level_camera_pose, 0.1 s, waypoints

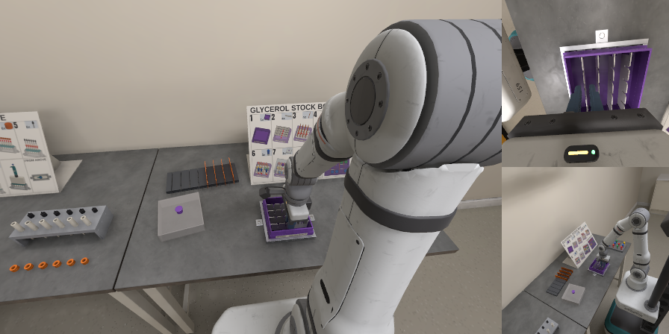R 123 589 377, 0 100 0, -11 0 99, 14. Base. Camera 1439, 0 68 73, 100 0 0
R531647344500600500489500599014 B500500500

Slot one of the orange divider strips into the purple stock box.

R529639345500600499489501599014
